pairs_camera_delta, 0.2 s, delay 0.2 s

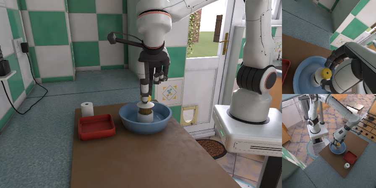R 17 2 687, -2 94 35, 9 -35 93, 43, tips 21 34 177, 34 99 178, 9 99 178, -14 58 93, -30 55 84. Base. Camera 375, 0 -93 -36

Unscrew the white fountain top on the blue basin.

position x=+0 y=+1 z=+2 rotation rx=-0.4 ry=+46.9 rz=+17.2 grip=-1 thumb thumb_x=+0 thumb_y=+0 thumb_z=+0 index index_x=+0 index_y=-1 index_z=+0 ring ring_x=+0 ring_y=-1 ring_z=+1 little little_x=+1 little_y=+0 little_z=+0 | base forward=+0 left=+0 turn_left=+0.0
